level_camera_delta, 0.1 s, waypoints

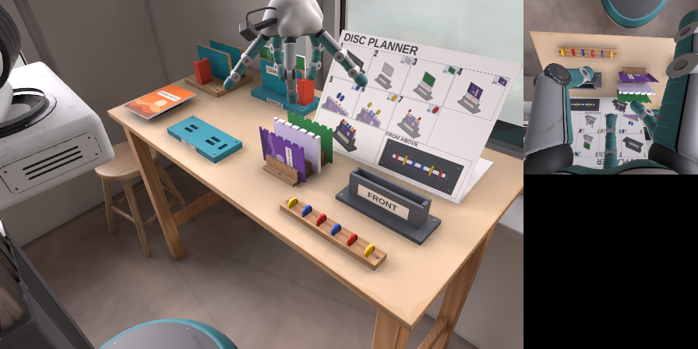R 31 292 636, 0 100 0, 16 0 99, 76, tips 0 -53 147, 113 -37 129, 25 35 147, -25 35 147, -113 -37 129. Camera 1395, -6 61 79, 99 10 0

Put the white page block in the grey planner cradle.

R501499550500525501472t500514499i499500501m491487499r509487499l501500501
